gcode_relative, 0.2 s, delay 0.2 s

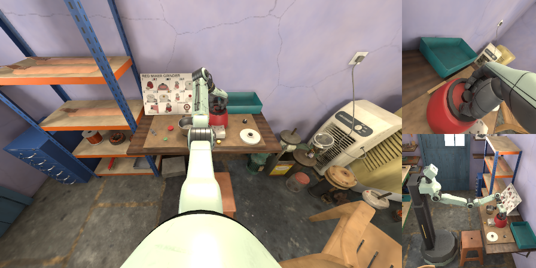R 850 -109 152, 1 -1 -100, 35 -94 1, 40, tips 21 25 149, 31 84 150, 8 85 150, -13 48 77. Base. Head 0 46. Camera 111 0 665, 69 0 -72, 0 -100 0

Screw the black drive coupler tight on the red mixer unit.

G91 G1 X0.1 Y-0.2 Z-0.1 A-0.1 B0.1 C16.9 S38.2
M100 (thumb) -1.0 3.4 0.0
M100 (index) -1.0 -2.1 -1.0
M100 (middle) -0.1 -2.4 -0.2
